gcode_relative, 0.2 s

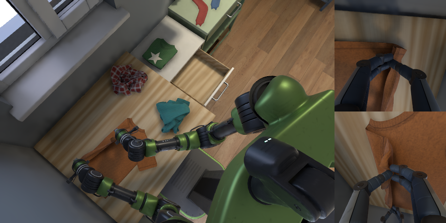R 487 91 832, 32 3 -95, -94 17 -31, 0, tips 0 -4 140, 12 8 144, -12 7 144. L 553 328 801, 31 12 -94, 95 -13 29, 0, tips 0 2 140, 12 -2 143, -12 -8 145. Base. Camera 210 106 1918, 15 -24 -96, -79 -61 3

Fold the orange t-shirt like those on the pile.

T1 G91 G1 X-11.6 Y0.9 Z-13.2 A0.5 B-1.2 C-1.4 S0.0
T2 G91 G1 X-3.5 Y0.3 Z-4.6 A0.0 B-1.2 C0.0 S0.0
